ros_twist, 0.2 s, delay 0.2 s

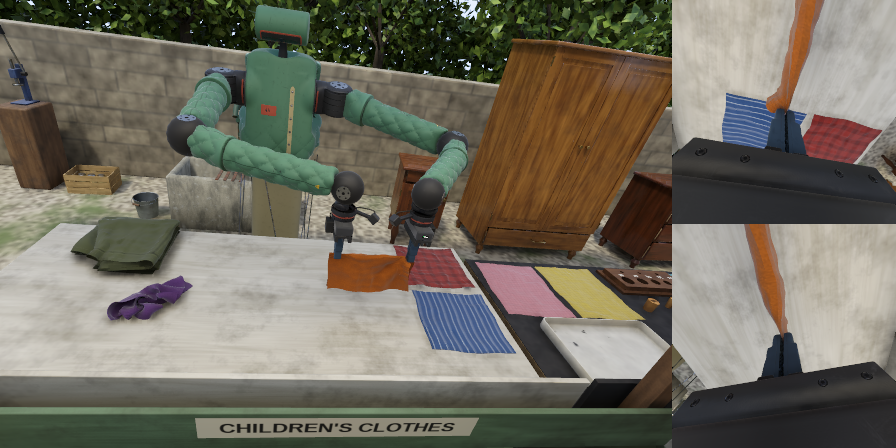R 841 214 1011, 0 0 -100, 100 0 0, 2. L 840 437 1011, 0 0 -100, -100 0 0, 2. Base. Camera 1654 65 1565, -86 14 -48, 9 99 12

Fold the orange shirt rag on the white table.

right_twist: {linear: {x: -0.016, y: -0.035, z: -0.069}, angular: {x: -0.03, y: -0.17, z: 0.00}}
right_gripper: {position: 0.000}
left_twist: {linear: {x: -0.011, y: -0.039, z: -0.065}, angular: {x: 0.02, y: -0.18, z: 0.00}}
left_gripper: {position: 0.000}
cmd_vel: {linear: {x: 0.000, y: 0.000}, angular: {z: 0.00}}
